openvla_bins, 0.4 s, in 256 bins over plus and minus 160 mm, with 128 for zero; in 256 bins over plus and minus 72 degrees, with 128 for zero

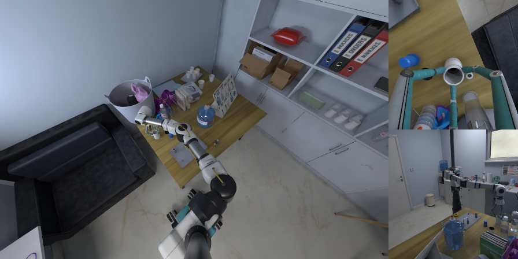R -365 26 1206, 0 53 85, -95 -27 17, 43, tips 0 -27 198, 24 15 199, -24 15 199. Base. Head -43 57. Camera 1121, 0 -53 -84

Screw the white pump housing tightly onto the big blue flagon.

175 88 97 128 118 112 41 128 128 128 128 127 128 128 128 128 128 128 128 128 128
